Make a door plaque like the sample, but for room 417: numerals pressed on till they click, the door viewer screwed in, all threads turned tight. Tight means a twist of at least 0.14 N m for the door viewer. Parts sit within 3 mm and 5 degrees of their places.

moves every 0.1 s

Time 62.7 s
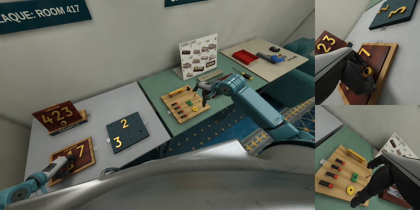C556 R563622348500600500475500597096t515488623i521606624m504606625e612587268 L385663263500600500494500400013t517474606i518434608m506456573e392577179

L500501501499526500500m500500497e474484520
L499501500499532500500t501494498i501507498m500500497
L500501500500540500500m500500497
L501501500500550500500t499494498m500500497
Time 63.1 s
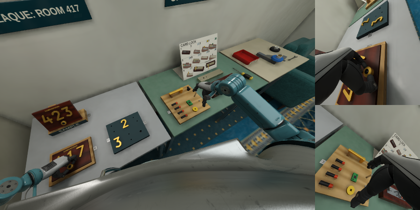C556 R563622348500600500475500597096t515488623i521606624m504606625e612587267 L385663263500600499460499408012t519473606i518435607m506456570e384573187

L501501500501556499500m500500497
L501501500500558499500
L502501500500558500500m500500497
L502501500500559500500
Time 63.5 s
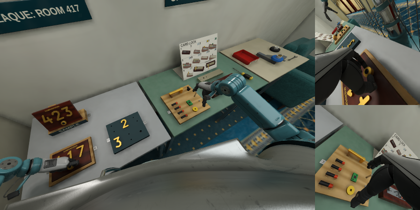C556 R563622348500600500475500597096t515488623i521606624m504606625e612587267 L386663263500600501404500473012t518473607i517435608m506456566e382579203

L501501499499559500500t498495498m500500497
L501501499499558500500m500499498
L501501499499543500500t500498499i501504499m500499500e500502529
Lt501500500i500501500m500500502
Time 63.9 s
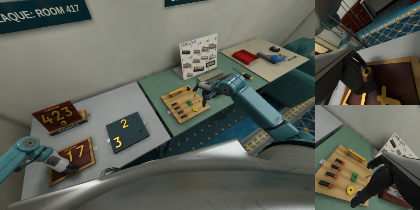C556 R563622348500600500475500597096t515488623i521606624m504606625e612587267 L386663262500600500411500546013t518473607i517435608m506455563e381582218

L500501500500490500500t501501500i500499500
L500501500500463500500t500502500i500498500
L500501500500448500500t500503500i500497500
L499500500500443500500t499504500i499497500
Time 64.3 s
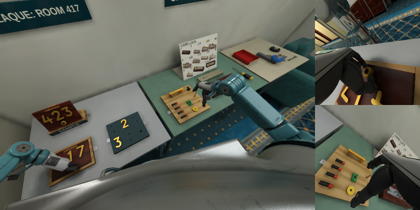C556 R563622348500600500475500597096t515488623i521606624m504606625e612587267 L386664263500600500400500509016t518475607i517433608m506456565e381580211

L499499500500442500500t499504500
L499499500500442499500t499501500i499498500m500501502
L499500500500442499500i500499500m500501505
L498500500500443500500m500500506e502480465
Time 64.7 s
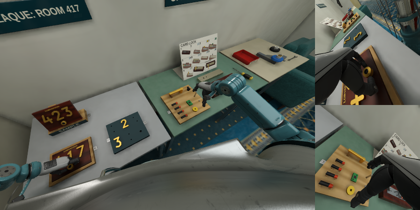C556 R563622348500600500475500597096t515488623i521606624m504606625e612587267 L386664263500600499426500433019t517478607i517430608m506457567e382575194

L499499500501452501500t500495500i501505500m500500507
L500499501501466500500t500495500e492478492
L500500500501476500500t500495500i500505500
L500500500500480500500t500499500i500501500e498492497
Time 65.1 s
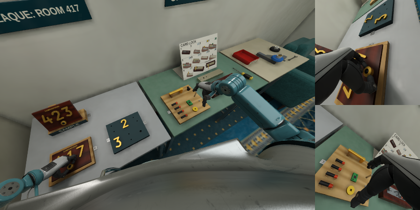C556 R563622348500600500475500597096t515488623i521606624m504606625e612587268 L385663263500600499467499405014t517474607i518434608m506457574e379565190

L502499501501481499500t500500499i500503499
L502499501501481499500t500498498i501505497m500500497
L499500500500485500500t501495498i501506497e527524478
Lt501495498m500500497
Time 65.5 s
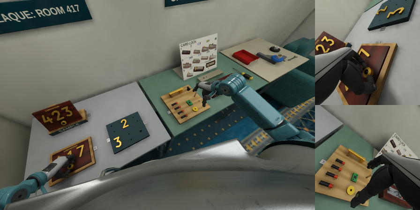C556 R563622348500600500475500597096t515488623i521606624m504606625e612587268 L386663263501600500495500400012t517474606i518435607m506457572e387572182

L499500500t501494498i501507498m500500497
L499500500500499500500m500500497
Lm500500497
Li501507497m500500497
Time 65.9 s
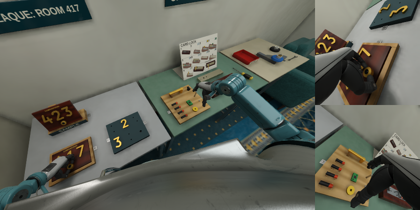C556 R563622348500600500475500597096t515488623i521606624m504606625e612587268 L386663263501600500497500400012t517473607i517435608m506457568e388573181

L500500500500502500500
L501501500500509500500m500500497e483486513
L502501501500517500500e472476524
L500501500499520500500e473476527
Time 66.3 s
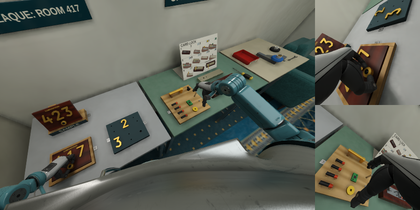C556 R563622348500600500475500597096t515488623i521606624m504606625e612587268 L386663263500600500485500401012t517473607i517435608m506457565e382568186

L499501500499520500500m500499498
L499501500500520500500e503509503
L500501500500527500500
L501501500500541500500
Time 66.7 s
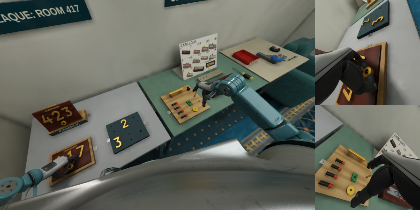C556 R563622348500600500475500597096t515488623i521606624m504606625e612587267 L385663263500600500461500408013t518473607i517435608m506456563e380569189

L501501500500553500500
L502501500501558499500
L502501500500559500500
L502501499500559500500
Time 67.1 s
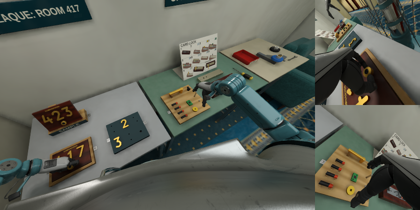C556 R563622348500600500475500597096t515488623i521606624m504606625e612587267 L386663263500600501409501458013t518473607i517435608m506456563e381577203

L502501499500559500500
L501501499500559500500
L501500499499548501500t499497499i501504499
Lt500499500i500501500
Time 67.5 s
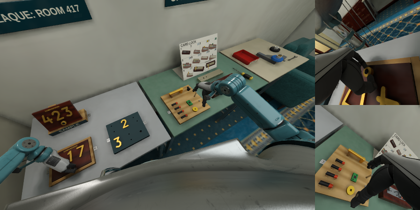C556 R563622348500600500475500597096t515488623i521606624m504606625e612587267 L386663262501600500410501544013t518473607i517435608m506456563e381582218

L500501500500496501500t500501500i500499500
L500501500500468500500t500502500i500498500
L500501500500450500500t500503500i500498500
L499500500500443500500t500503500i500497500
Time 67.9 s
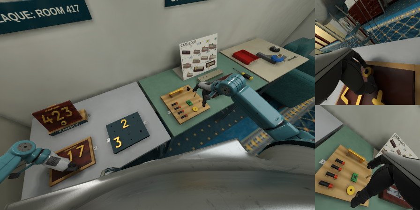C556 R563622348500600500475500597096t515488623i521606624m504606625e612587267 L386664263500600500403500523015t518475607i517433608m506456563e381581212

L499500500500442500500t499504500
L498500501500441500500t499502499i499497499m500500502e500482457
L498500501500442500500t499500499m500501506
L498499500500443500500m500502507
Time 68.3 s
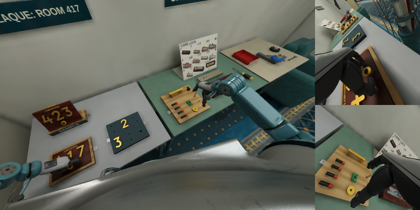C556 R563622348500600500475500597096t515488623i521606624m504606625e612587267 L386664263500600499417500444020t517478607i517430608m506456564e381574195

L499499499501449500500t500495500i501505500m500500509
L500499500501463500500e494479488
L500499501501476500500t500496500
L500500501500482500500i499500500m500500501
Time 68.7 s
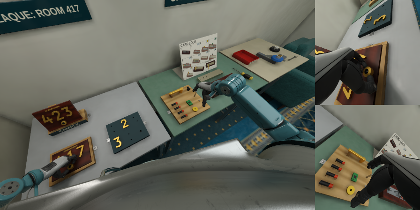C556 R563622348500600500475500597096t515488623i521606624m504606625e612587268 L385664263500600499465500406014t517474606i518433608m506456574e379566190

L501500501500483500500t500502500i500501500e503499493
L502500501501483499500t500499499i500504499m500500498
L501500499501482500500t501496498i501506498m500500497
L499500499500489501500t501495498m500500497
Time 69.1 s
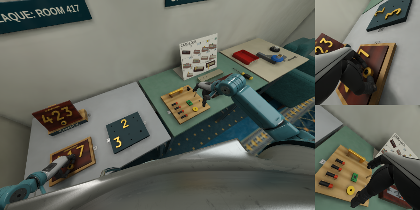C556 R563622348500600500475500597096t515488623i521606624m504606625e612587268 L386663263501600501492501400013t516474606i518436607m506456572e385571183

L498500500499497501500t501493498i501507498m500500497
L500500501499508500500m500500497e487489510
L501500501500515499500m500500497e475478521
L500501500500519500500i501507497m500500497e475479524
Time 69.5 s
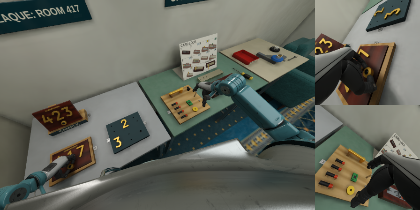C556 R563622348500600500475500597096t515488623i521606624m504606625e612587268 L386664263501600500485500401012t517473607i517436608m506456569e383568186

L499501500500520501500e489494514
L499501500500521500500m500500497
L500501500500525500500
L500501500500538500500m500500497
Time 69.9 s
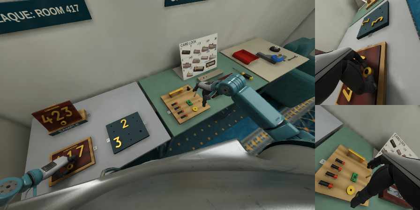C556 R563622348500600500475500597096t515488623i521606624m504606625e612587268 L385663263500600500456500410012t518473607i517435608m506456565e381569189

L501501500500551500500
L501501500500557499500
L501501500500558499500m500499499
L501501500500558500500
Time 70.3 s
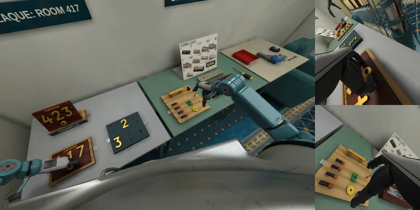C556 R563622348500600500475500597096t515488623i521606624m504606625e612587268 L386663263501600501406501465012t518473607i517435608m506456563e381577202

L501501499500558501500
L501501499499558501500
L501501499499551500500t499497498i501505498
L500501499499529500500t500499500i500501500
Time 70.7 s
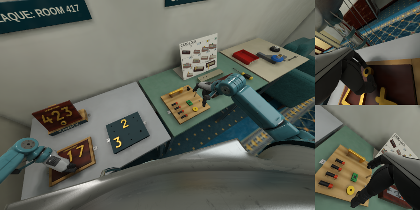C556 R563622348500600500475500597096t515488623i521606624m504606625e612587267 L386663262501600500409500542013t518473607i517435608m506455563e381582217

L500501500500502500500t500501500i500499500
L500501500500473500500t500502500i500498500
L500501500500453500500t500503500i500498500
L499500499499444500500t500503500i500497500
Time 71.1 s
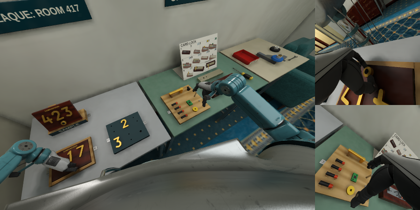C556 R563622348500600500475500597096t515488623i521606624m504606625e612587267 L386664263500600500401500517016t518475607i517433608m506455563e381581213

L499499500499442500500t499504500i499497500e498485458
L499499501500442500500t499502500i499497500m500501503
L499500501500442500500t499500500m500501506
L499500500500443500500i500499499m500500506
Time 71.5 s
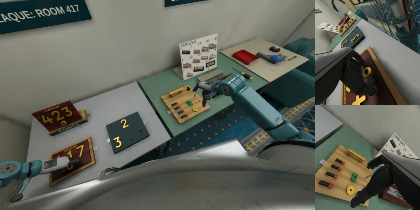C556 R563622348500600500475500597096t515488623i521606624m504606625e612587267 L386664263500600499420500440020t517478607i517429608m506456566e381575196

L498500499500447501500t500496499i501504499m500500509e499477472
L499499500501460501500t501494500i501505500
L500499501501474500500t500495500i500505500m500500504e490479499
L501500500501481499500t500497500i499500500
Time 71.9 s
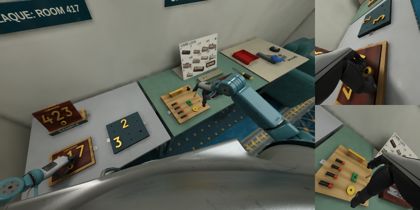C556 R563622348500600500475500597096t515488623i521606624m504606625e612587268 L385664263500600499467499406013t517473607i517433608m506456574e379566189

L502500500501483499500t500501499i500501499e501497495
L502500501501483499500t500499498i501504498m500500498
L501500500500482500500t500496498i501506498m500500497e531528472
L498500499500486501500t501495498i501505498m500500497
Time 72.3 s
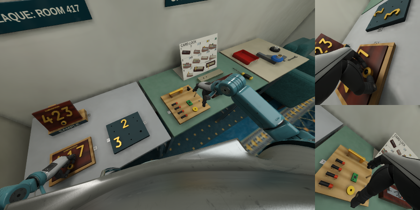C556 R563622348500600500475500597096t515488623i521606624m504606625e612587268 L386664263501600500491500400013t516474606i518435607m506456572e384570184

Lt501494498i501506498m500500497
L499500500i501507498m500500497
Lm500500497
Lm500500497
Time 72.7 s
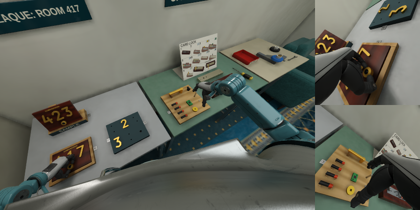C556 R563622348500600500475500597096t515488623i521606624m504606625e612587267 L386664262500600500497500400012t517473606i518435607m506456569e388573181

L500500501500502500500m500500497
L501500501500509500500e482486513
L502501501500515499500m500500497e471476525
L500501500499518500500e472476529
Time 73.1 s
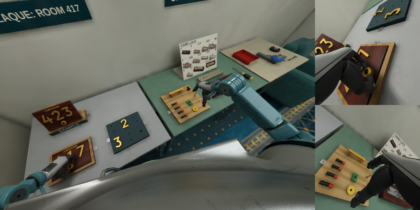C556 R563622348500600500475500597096t515488623i521606624m504606625e612587268 L386663263500600501488501401012t517473607i517435608m506456566e382567186

L499501500499518500500
L499501500500518500500m500499498
L500501500500521500500
L500501500500535500500
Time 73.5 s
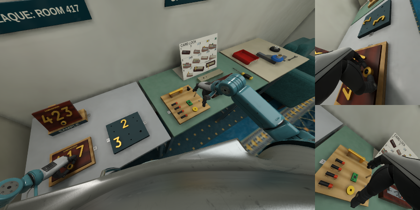C556 R563622348500600500475500597096t515488623i521606624m504606625e612587267 L385664263500600500463500407013t518473607i518435608m506456563e379567190

L501501500500549500500
L501501500500557500500
L501501500500559500500
L502501500500559500500
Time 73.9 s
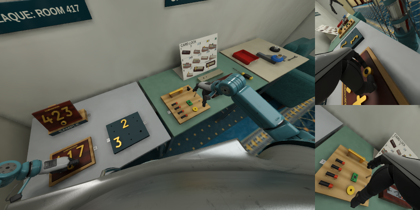C556 R563622348500600500475500597096t515488623i521606624m504606625e612587268 L386664263500600500413500451013t518473607i518435608m506455562e380576201

L502501499500559500500
L501501499499559500500
L501501499499555500500t499496498i501506498
L501501499499534501500t500499499i501502499
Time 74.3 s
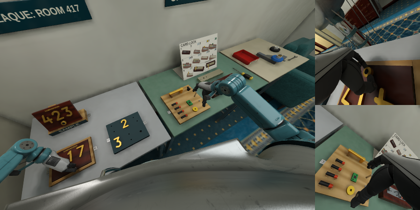C556 R563622348500600500475500597096t515488623i521606624m504606625e612587267 L386664263501600501405501532013t518473607i518435608m506455562e381581217

L501501500499508501500t500501500i500499500
L501501500500478501500t500502500
L500501500500456500500t499502500i499498500
L499500499500445500500t499503500i499497500e496488463
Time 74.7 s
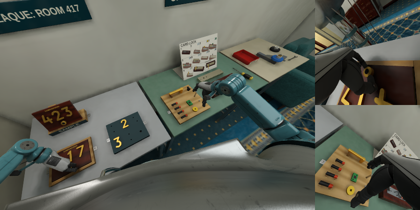C556 R563622348500600500475500597096t515488623i521606624m504606625e612587267 L386664263500600500402500521015t518475607i517434608m506455562e381581214

L499500500500442500500t500503500i500497500
L499500500500441500500t500503500
L499500500500442500500t500501500i500498500m500501505
L498499500500443500500t500499500m500502507e500479463
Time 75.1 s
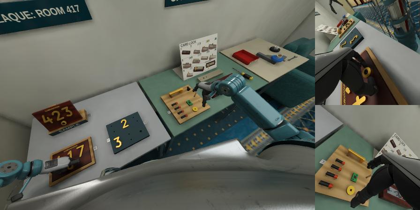C556 R563622348500600500475500597096t515488623i521606624m504606625e612587267 L386664263500600499418500443020t518478607i517430608m506456563e381575197

L498499500500446500500t499497500i500503500m500501511
L499500500501460500500t500494500i501505500
L500500501501476500500i500505500
L500500500501486500500i500505500e491485505
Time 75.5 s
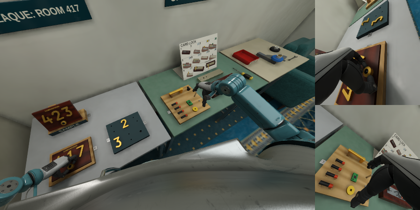C556 R563622348500600500475500597096t515488623i521606624m504606625e612587268 L385664263500600500463500407013t517474607i518434608m506457574e379567190

L500500499500488500500t500501499i500501499e488482510
L500500500500489500500t500499498i501503498m500500499e491486508
L501500500500489500500t500496498i501505497m500500497e498495500
L501499501500489500500i501506497e508507488
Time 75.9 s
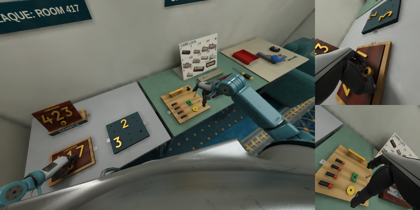C556 R563622348500600500475500597096t515488623i521606624m504606625e612587267 L386664262500600500478500402013t517474606i518435607m506457573e376562192

L501499501500489499500i501505499m500500497
L500499500500488500500m500500497
L500500500500488500500t502495498i501506498m500500497
L499500500m500500497
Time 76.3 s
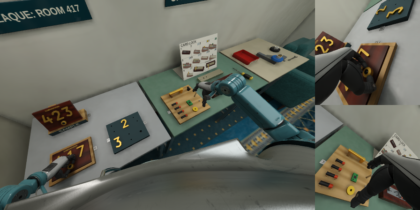C556 R563622348500600500475500597096t515488623i521606624m504606625e612587267 L386664263501600500494500400012t516473607i518435608m506457569e384570184

L499500500500500500500t502494498i501507497m500500497
L500500500500506500500m500500497e492493506
L501500500500508500500m500500497
L502500501500510500500t500494497m500500497
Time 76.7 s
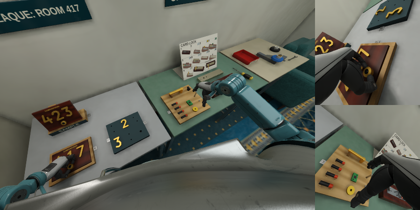C556 R563622348500600500475500597096t515488623i521606624m504606625e612587267 L386664263501600500491500400012t518473607i518435608m506457566e382568185

L502500501500511500500e480481523
L503500501500511499500m500499499
L500500500500510500500e488488518
L499501500500509501500
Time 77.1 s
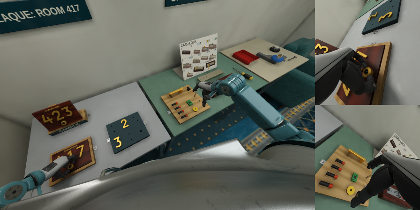C556 R563622348500600500475500597096t515488623i521606624m504606625e613587267 L386664263501600500475500403012t518473607i518435608m506456563e375560195

L500500500500510501500
L500500500500510500500
L500500500500510499500
L500500500500511500500
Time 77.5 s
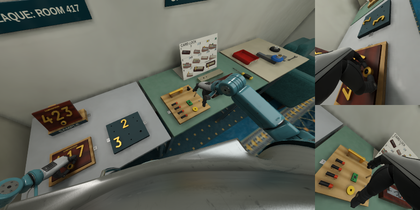C556 R563622348500600500475500597096t515488623i521606624m504606625e612587267 L386664263501600500461500408012t518473607i518435608m506456563e378565192

L500500500500524500500
L501501500500542500500
L501501500500554500500
L502501500500557500500
